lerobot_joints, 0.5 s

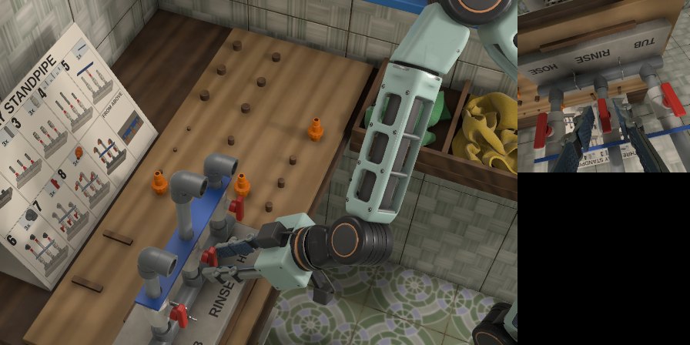R joints 0 55 56 124 50 -62 125, 499 348 176, 73 21 -65, -29 96 -1, 36. Torso joints 408. Base. Camera 68 777 1156, 40 -48 -78, -77 -63 0
{"j1.pos": -0.3, "j2.pos": 54.8, "j3.pos": 56.4, "j4.pos": 123.9, "j5.pos": 49.8, "j6.pos": -62.5, "j7.pos": 125.1, "grip.pos": 26, "t1.pos": 408.4, "forward.pos": 0.0, "left.pos": 0.0, "turn_left.pos": 0.0}

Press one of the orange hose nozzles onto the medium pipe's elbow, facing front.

{"j1.pos": -0.1, "j2.pos": 53.6, "j3.pos": 57.3, "j4.pos": 128.8, "j5.pos": 49.5, "j6.pos": -65.2, "j7.pos": 128.4, "grip.pos": 26, "t1.pos": 408.4, "forward.pos": 0.0, "left.pos": 0.0, "turn_left.pos": 0.0}
